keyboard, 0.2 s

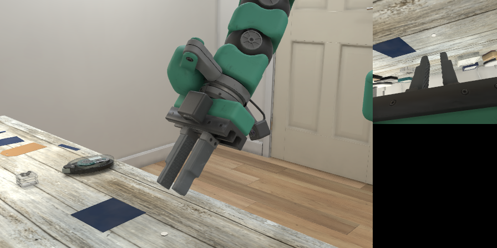R -16 225 540, -49 74 -46, 68 -1 -73, 20. Camera 292, 0 26 96, 100 0 0

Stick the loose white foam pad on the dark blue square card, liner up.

> a3 f17 s8
